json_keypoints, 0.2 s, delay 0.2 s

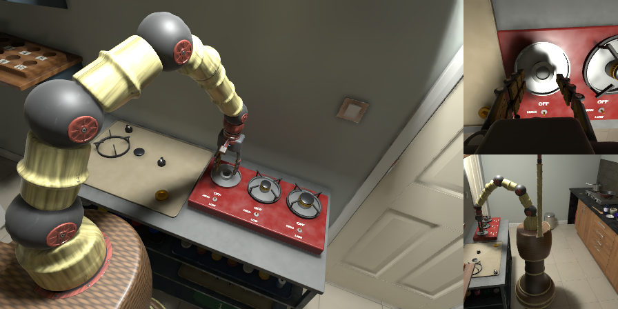R 589 -246 123, 1 0 -100, -4 -100 0, 63. Base. Camera -166 -377 912, 72 11 -68, 28 -95 14
{"arm": {"points": [587.8, -245.7, 242.8, 590.8, -204.5, 122.7, 587.6, -287.8, 122.9]}, "base": [0.0, 0.0, 0.000]}

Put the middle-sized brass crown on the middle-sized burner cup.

{"arm": {"points": [538.7, -178.2, 252.8, 541.6, -135.2, 132.6, 538.2, -222.2, 132.9]}}
